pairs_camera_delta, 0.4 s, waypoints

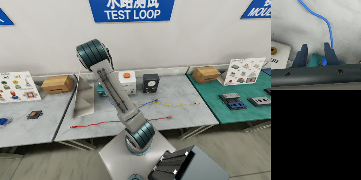R -211 66 868, -6 56 83, -84 42 -34, 36. Base. Head -42 50. Camera 805, 0 -64 -76

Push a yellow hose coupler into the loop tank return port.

position x=+78 y=+19 z=-2 rotation rx=+3.7 ry=-20.0 rz=-17.0 | base forward=+0 left=+0 turn_left=+0.0 | head pan=+0.1 tilt=+0.0
